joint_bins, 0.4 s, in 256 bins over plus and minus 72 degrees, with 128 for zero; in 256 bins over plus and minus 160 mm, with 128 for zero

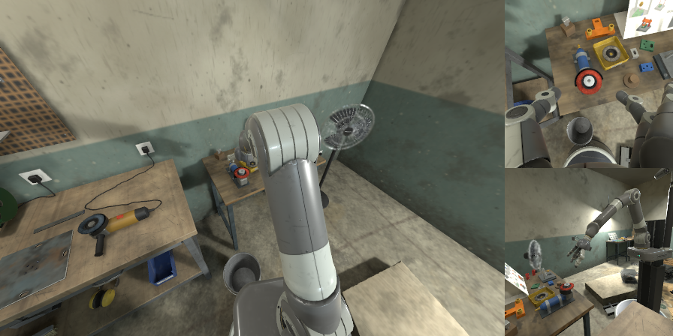R joints -21 25 -16 105 19 18 70, 743 87 277, 59 7 -81, 6 -100 -4, 99, tips 0 -62 176, 30 125 157, 0 60 178, -30 124 158. Torso joints 819. Base. Head -8 43. Camera 21 144 875, 73 -11 -68, -15 -99 0

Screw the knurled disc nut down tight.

130 125 131 131 128 124 123 168 128 128 128 128 128 128 128 128 128 128 128 128 128 128 128 128 128 128
